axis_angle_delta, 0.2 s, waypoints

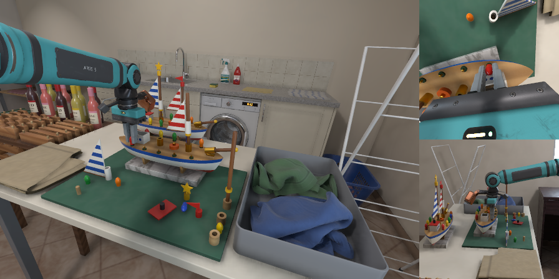R 795 171 138, 0 0 -100, 0 100 0, 16. Base. Camera 276 -338 443, 86 33 -40, 38 -92 5

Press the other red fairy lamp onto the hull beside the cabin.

position: -0.1 0.0 -0.4; gripper: 0.0
